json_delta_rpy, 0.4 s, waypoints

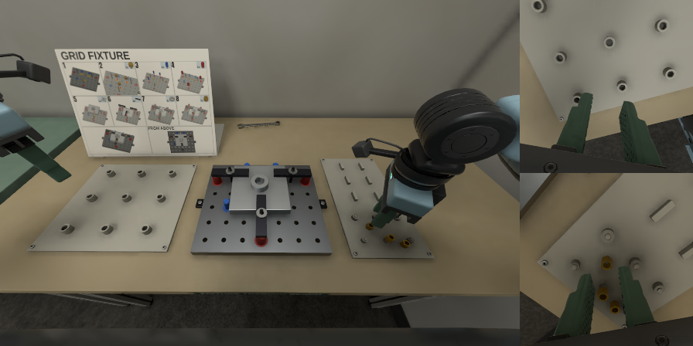R 390 -250 57, -3 -5 -100, 86 -51 0, 26. L 425 365 159, 0 -1 -100, -51 -86 0, 29. Base. Head 0 48. Camera 214 0 384, 67 0 -74, 0 -100 0

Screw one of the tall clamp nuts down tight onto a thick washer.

{"right": {"position": {"x": -0.3, "y": -0.6, "z": -6.0}, "rotation": {"roll": 3.0, "pitch": -1.5, "yaw": 0.0}}, "left": {"position": {"x": 0.3, "y": 0.2, "z": -0.2}}, "base": {"forward": 0.0, "left": -0.1, "turn_left": 0.0}, "head": {"pan": -0.2, "tilt": 0.0}}
